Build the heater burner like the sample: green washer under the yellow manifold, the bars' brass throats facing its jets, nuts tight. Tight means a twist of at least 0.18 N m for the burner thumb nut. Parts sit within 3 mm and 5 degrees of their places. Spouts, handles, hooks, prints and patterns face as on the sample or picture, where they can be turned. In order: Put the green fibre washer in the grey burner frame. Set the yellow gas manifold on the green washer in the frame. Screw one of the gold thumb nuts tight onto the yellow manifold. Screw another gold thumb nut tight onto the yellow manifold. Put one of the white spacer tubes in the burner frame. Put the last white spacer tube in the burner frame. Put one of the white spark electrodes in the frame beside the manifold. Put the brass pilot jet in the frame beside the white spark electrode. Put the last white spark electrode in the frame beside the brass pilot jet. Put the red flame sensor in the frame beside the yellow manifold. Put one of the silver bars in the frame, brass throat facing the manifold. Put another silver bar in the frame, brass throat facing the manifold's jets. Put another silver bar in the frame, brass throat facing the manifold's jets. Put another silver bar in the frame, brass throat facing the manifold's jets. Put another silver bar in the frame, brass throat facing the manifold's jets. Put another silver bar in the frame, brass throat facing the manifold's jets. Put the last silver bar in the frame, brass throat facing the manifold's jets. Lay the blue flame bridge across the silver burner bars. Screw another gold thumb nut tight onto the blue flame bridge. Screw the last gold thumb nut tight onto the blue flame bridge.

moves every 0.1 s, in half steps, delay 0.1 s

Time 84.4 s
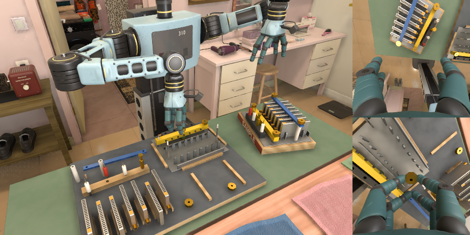C534 R494620410501598479500479402018t519483630i519517631m481507627r481495627e418567410 L586581468500600500415500447112t519566631i519434631m481434631r481566631e606552538

R436482520500372537500e459486519
R440484522501372538500e460488518
R446492522504372539500e467490517
R451506523505380537500
R463536518504408530500
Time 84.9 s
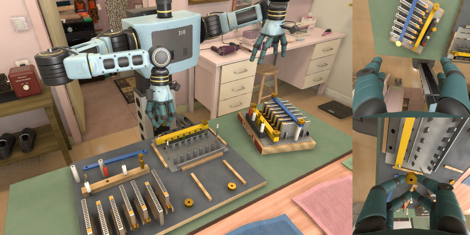C534 R482617414496597476578489439018t519483630i519517631m481507627r481495627e410565413 L586581468500600500415500447112t519566631i519434631m481434631r481566631e606552538

R476562512503440519500
R488568507502470509500
R494554505501488504500
R498530504
R498514504
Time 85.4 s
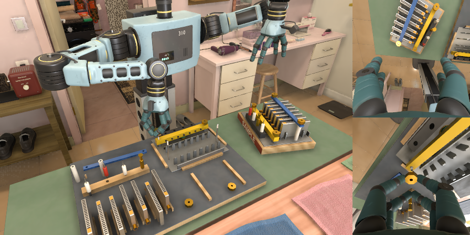C534 R478629416493597476596500471018t519483630i519517631m481507627r481495627e408569414 L586581468500600500415500447112t519566631i519434631m481434631r481566631e606552537

hold
R498500501
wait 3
R501498502
hold
hold
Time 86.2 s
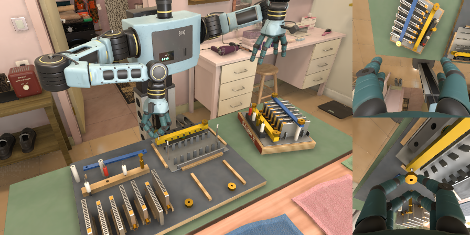C534 R478630416493597476596500471018t519483630i519517631m481507627r481495627e408569414 L586581468500600500415500447112t519566631i519434631m481434631r481566631e606552537

hold
R501504502
R503508503499500498500
R503514503
R500516503
R498516501
